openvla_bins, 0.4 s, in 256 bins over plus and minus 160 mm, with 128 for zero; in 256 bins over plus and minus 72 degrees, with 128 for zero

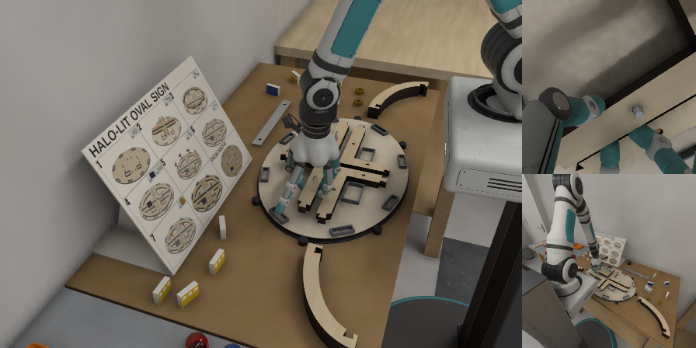R 113 27 1189, 0 77 64, 94 23 -27, 31, tips 0 -19 147, 113 -36 129, 15 21 147, -14 21 146, -113 -36 129. Base. Camera 786, -1 -80 -60

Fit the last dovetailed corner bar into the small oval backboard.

129 135 133 128 128 128 27 128 128 128 128 128 128 128 128 128 128 128 128 128 128 128 128 128 128
